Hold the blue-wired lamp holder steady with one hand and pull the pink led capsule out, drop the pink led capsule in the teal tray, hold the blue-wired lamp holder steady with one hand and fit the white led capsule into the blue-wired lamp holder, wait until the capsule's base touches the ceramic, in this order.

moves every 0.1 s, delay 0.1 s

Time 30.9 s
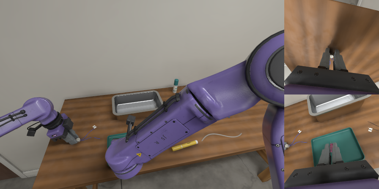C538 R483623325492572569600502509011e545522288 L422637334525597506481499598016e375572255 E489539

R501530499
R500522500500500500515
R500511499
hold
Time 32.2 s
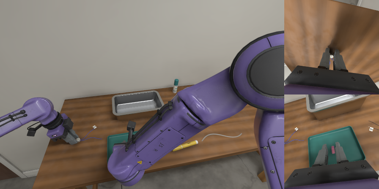C539 R484625325493571570599500510026e543522287 L422637334526597506481499598016e375572255 E489539

R532467528e549489490
R543483536e548497496
R549495542e546503501
R551499543e544506501
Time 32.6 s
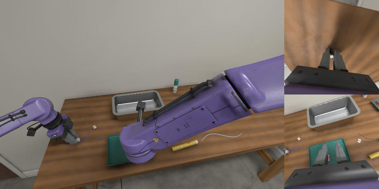C538 R493611334493571570599500510026e559517283 L422637334526597506481499598016e375572255 E489539

R551500543e542508500
R551500542e540510499
R551500543e538511498
R551500543e535512497
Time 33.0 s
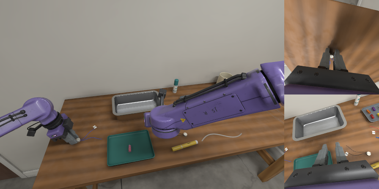C539 R511611349492571570599500511026e575520283 L422637334526597506481499598016e375572255 E489539

R551500543e531513497
R551500542e528513498
R551499542e524513499
R551499543e521513500
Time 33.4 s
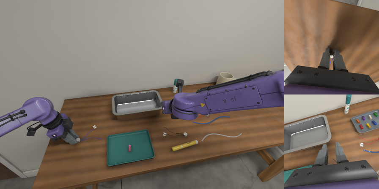C539 R529611364493571570599500511026e587524282 L422637334526597505481499598016e375572255 E489539

R551499543e517513502
R550500543e514513504
R551500543e512514506
R551500543e511516508
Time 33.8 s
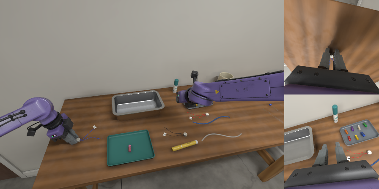C539 R547611380493571570599500510026e593529283 L422637334525597506481499598016e375572255 E489539

R551499543
R550499543
R549503543
R547509540
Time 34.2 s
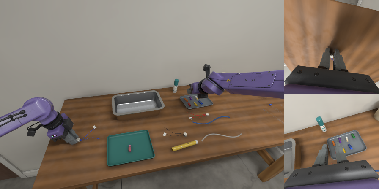C539 R565611395493571570599500510026e597536287 L422637334525597506481499598016e375572255 E489539

R538523531
R525534520
R512535510
R503526504
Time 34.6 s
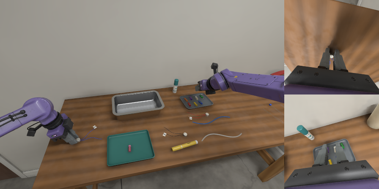C539 R579618407493571570599500510026e601548293 L422637334525597506481499598016e375572255 E489539

R499514501
hold
hold
hold
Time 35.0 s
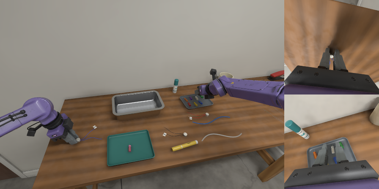C539 R580625408493571570599500510026e600551295 L422637334525597506481499598016e375572255 E489539

hold
hold
hold
R499499500
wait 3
R500505500500500500494
R500511500
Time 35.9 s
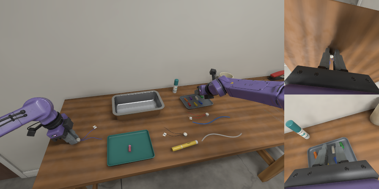C539 R580625408493571570599500510026e600551295 L422637334525597506481499598016e375572255 E489539

R500517500
R500520500501499500500
R500518500
R500515500
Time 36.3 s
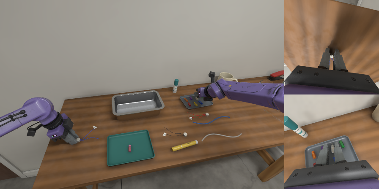C539 R580630408493571570599500510020e599553296 L422637334525597505481499598016e375572255 E489539

R500508500
hold
hold
R500500499500500500492
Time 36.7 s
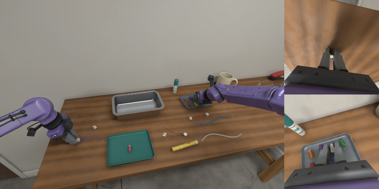C539 R580634408492570571599500511020e598554297 L422637334525597505481499598016e375572255 E489539

hold
R500500500500500500495
hold
R500500500500500500495
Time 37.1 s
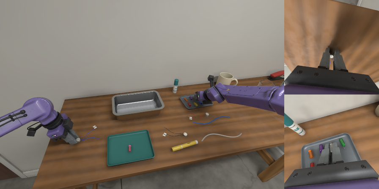C539 R580634408492570571599500511011e598554297 L422637334525597506481499598016e375572255 E489539

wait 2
R500493500
R500484500
R500468500
R499455499e505483488
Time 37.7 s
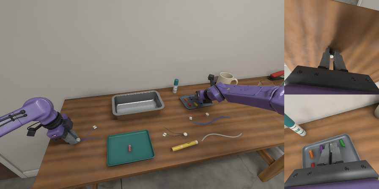C539 R580632408492570571599500511011e599554297 L422637334525597505481500598016e375572255 E489539

R492448496498502501500
R484449492496503503500
R470463486492507506500
R460479480488510509500
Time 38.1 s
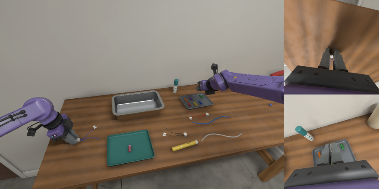C539 R577615407493571570600501509010e600547292 L422637334525597505481500598016e375572255 E489539

R451493475485512511500
R447499473484513511500
R444502471484513511500
R444502471484513511500
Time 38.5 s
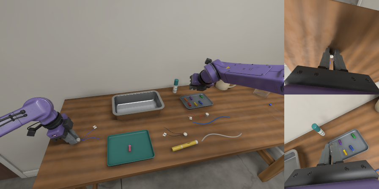C539 R564610400492579561599512497010e595540292 L422637334525597505481500598016e375572255 E489539

R444502471484513512500e475489507
R444502471484513512500
R444502471484513512500
R444501471484513512500
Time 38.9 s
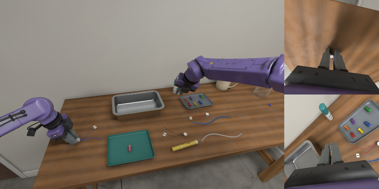C539 R542611389489589544594524475010e586535294 L422637334525597506481499598016e375572255 E489539

R444501472484513512500
R443500472484513512500
R443500472484513511500
R443500472484513512500
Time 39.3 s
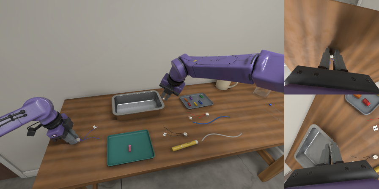C539 R522611379482594529584530455010e578534297 L422637334525597506481499598016e375572255 E489539

R443500471484513512500e478501508
R443500471485513512500
R443499472485513512500
R443499472485513512500
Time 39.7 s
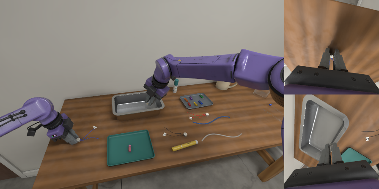C539 R502611368472595514571530436010e570535300 L422637334525597505481499598016e375572255 E489539

R443498473484513512500
R443498473484513512500
R443498473485514512500
R442498473485514512500
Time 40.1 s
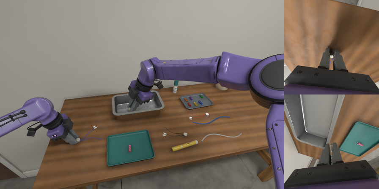C539 R482611358460592501556525421010e563538303 L422637334525597505481499598016e375572255 E489539

R442498473485513512500
R443498474485513512500e484518510
R443498474485513512500e487522511
R443499475485514512500e486524511
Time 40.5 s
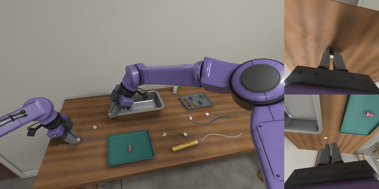C539 R462610348448585492539515409010e556542306 L422637334525597506481499598016e375572255 E489539

R445504477486513512500e486527511
R448512479488511511500e481528510
R453527484492507508500
R458539489
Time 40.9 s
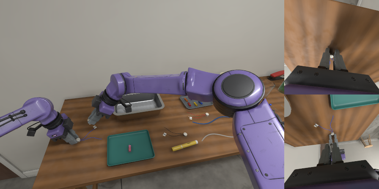C539 R442611340436575487523502403010e550551309 L422637334525597506481499598016e375572255 E489539

R467542493
R476536495
R485525498
R491517499
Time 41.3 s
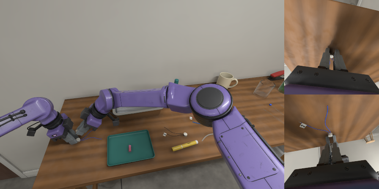C539 R430623336433572485520499402010e540561311 L422637334526597505481500598016e375572255 E489539

R495509500
hold
hold
hold
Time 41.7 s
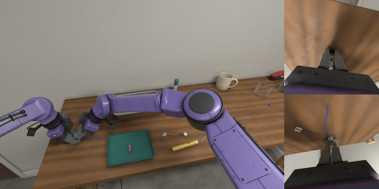C539 R427629335432572486520500402010e537564310 L422637334526597506481499598016e375572255 E489539

hold
hold
R501500500
hold
hold
R501500500
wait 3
R500501500
R500502500
hold
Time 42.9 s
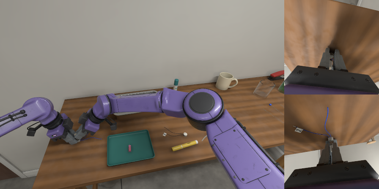C539 R427629335432572486520500402010e537564311 L422637334526597506481499598016e375572255 E489539

R500502500
hold
hold
hold
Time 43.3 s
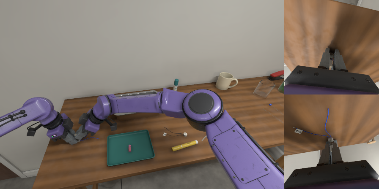C539 R427630335432572486520500402010e537564311 L422637334526597506481499598016e375572255 E489539

R500501500
R500502500
R500503500
R500503500
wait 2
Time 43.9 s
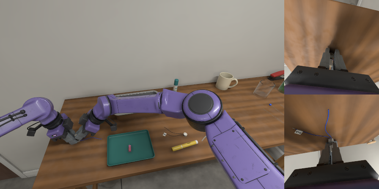C539 R427631336432572486520500402010e537565311 L422637334525597506481499598016e375572255 E489539

hold
R500503500
R500505500
R500506500
R500507500
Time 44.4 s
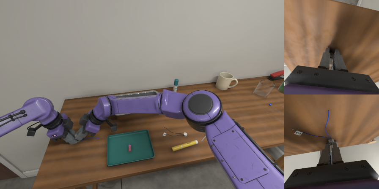C538 R427631336432572486520500402010e537565311 L422637334525597506481499598016e375572255 E489539

R500508500
R500508500
hold
hold
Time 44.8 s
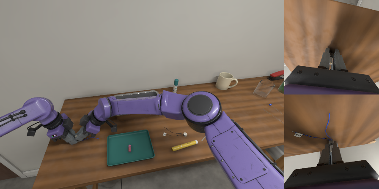C538 R427632336432572486520500402010e537566311 L422637334525597506481499598016e375572255 E489539

R500504500
R500502500
R500500500
R500499500
hold
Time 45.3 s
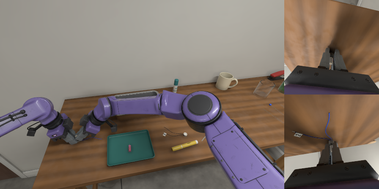C539 R427632336432572486520500402010e537566311 L422637334526597506481499598016e375572255 E489539

hold
hold
R500500500500501500517
hold
hold
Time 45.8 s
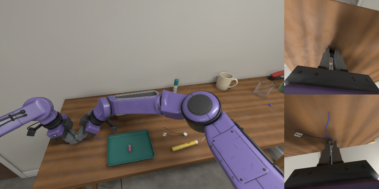C539 R427632336432572486520500402010e537566311 L422637334526597506481499598016e375572255 E489539

hold
L500500500500500500515
R504497500 L500500500500500500507
R509493501
